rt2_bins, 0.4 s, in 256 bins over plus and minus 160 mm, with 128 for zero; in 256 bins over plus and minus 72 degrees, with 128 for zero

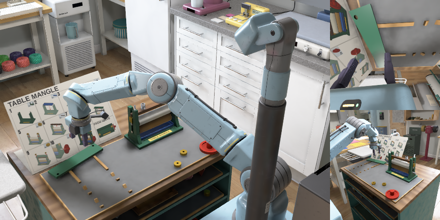R 682 260 113, 0 0 -100, -99 -17 0, 66. Base. Camera -482 772 1005, 68 -52 -52, -61 -79 -2

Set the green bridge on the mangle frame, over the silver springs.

0 129 144 93 128 128 130 21 128 128 128
